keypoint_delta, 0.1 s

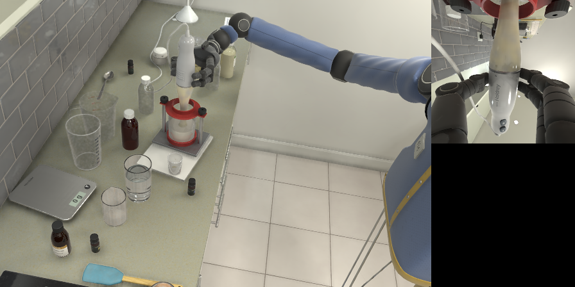R -26 832 1267, -42 1 -91, 91 0 -42, 51, tips 0 -36 176, 15 37 178, -15 37 178. Base. Camera 2022, 6 66 75, 100 -8 0

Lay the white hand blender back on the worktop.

R502475502513499494486500506t500531489i500475494m500475494 B500500500
